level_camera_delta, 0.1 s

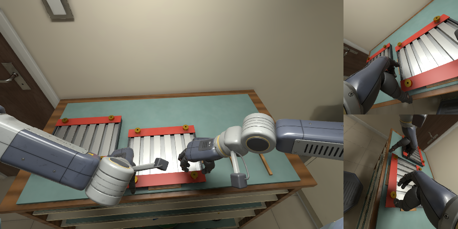R 75 497 239, 0 100 0, -96 0 28, 38, tips 15 20 124, 24 74 125, 6 73 125, -10 40 66, -21 39 59. L -130 515 238, -1 100 -1, 25 -1 -97, 69, tips 15 12 123, 16 -101 125, 6 -44 74, -9 -40 66, -21 -39 60. Base. Camera 1456, 0 72 69, 100 0 0

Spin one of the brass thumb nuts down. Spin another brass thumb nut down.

R500500500500500500516t500479501i495521501m499476475r500500499l500500500 L500500500500500500501t500499500i500495498m500500500r500500500l500500499
